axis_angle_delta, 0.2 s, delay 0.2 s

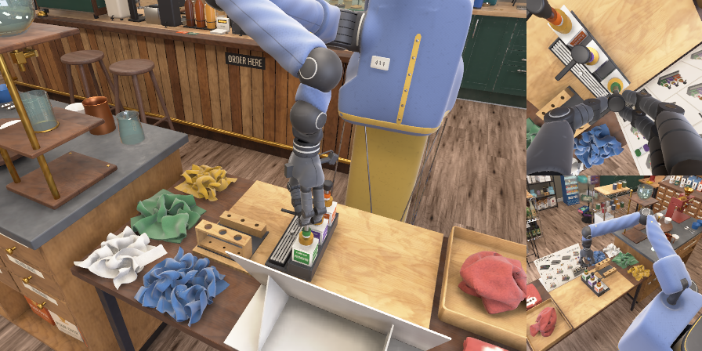R 814 -72 211, 1 1 -100, 67 74 2, 18, tips 0 -21 176, 15 22 178, -15 19 178. Base. Camera 1486 165 803, -74 -38 -56, -45 89 -1

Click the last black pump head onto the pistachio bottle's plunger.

position: -0.7 0.7 -0.3; rotation: -0.40 -0.73 -0.56 0.7; gripper: 0.3; thumb: 0.0 0.9 -0.3; index: 0.0 -0.9 -0.3; middle: 0.0 -0.6 -0.2
